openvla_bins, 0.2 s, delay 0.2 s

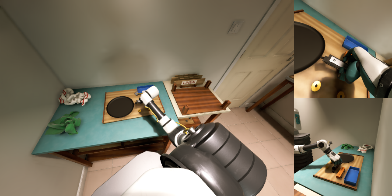R -31 23 850, -16 69 71, -21 -72 66, 11, tips 18 28 106, 18 65 108, 6 43 74, -10 40 66, -22 39 60. Base. Head -38 47. Camera 1493, 1 -67 -74

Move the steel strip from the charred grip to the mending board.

128 128 128 128 128 128 11 128 132 128 128 124 128 128 128 128 128 128 128 128 128 128 128 128 128 128 128
